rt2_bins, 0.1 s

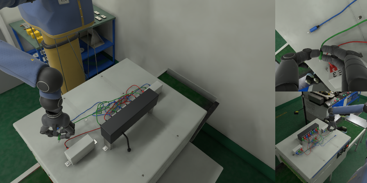R 787 -546 57, -6 -7 -100, 61 79 -9, 3, tips 0 -14 159, 15 10 160, -15 13 161. Base. Camera 1302 -661 887, -40 54 -74, 73 68 9

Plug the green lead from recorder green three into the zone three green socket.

0 130 134 125 120 131 154 255 128 128 128 128 128 128 128 128 128 128 128 128
